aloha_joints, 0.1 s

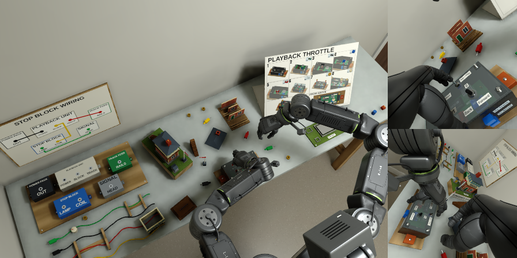R joints 106 69 -100 102 114 -62 -31, 500 -268 1040, -1 -1 -100, 50 86 -2, 8, tips 13 25 104, 13 54 105, 5 36 63, -8 34 56, -17 33 50. L joints 88 -6 -100 84 50 -76 88, 498 -169 918, 2 1 -100, -98 18 -2, 81, tips 12 11 103, 20 -89 104, 6 -90 105, -8 -34 55, -18 -34 49. Torso joints 703. Base. Camera 187 369 2256, 37 -32 -87, -63 -78 2
[1.534, -0.111, -1.752, 1.466, 0.868, -1.332, 1.541, 1.00, 0.012, 0.011, 0.103, 0.020, -0.089, 0.104, 0.006, -0.090, 0.105, -0.008, -0.034, 0.055, -0.018, -0.034, 0.049, 1.857, 1.209, -1.746, 1.788, 1.995, -1.086, -0.533, 0.10, 0.013, 0.025, 0.104, 0.013, 0.054, 0.105, 0.005, 0.036, 0.063, -0.008, 0.034, 0.056, -0.017, 0.033, 0.050, 0.703, 0.000, 0.000, 0.000]

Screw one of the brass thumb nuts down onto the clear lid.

[1.538, -0.110, -1.749, 1.467, 0.872, -1.334, 1.538, 1.00, 0.012, 0.010, 0.103, 0.020, -0.089, 0.104, 0.006, -0.090, 0.105, -0.009, -0.033, 0.054, -0.018, -0.033, 0.050, 1.857, 1.209, -1.746, 1.788, 1.995, -1.086, -0.532, 0.10, 0.013, 0.025, 0.104, 0.012, 0.054, 0.105, 0.005, 0.036, 0.062, -0.008, 0.034, 0.055, -0.018, 0.032, 0.049, 0.703, 0.000, 0.000, 0.000]
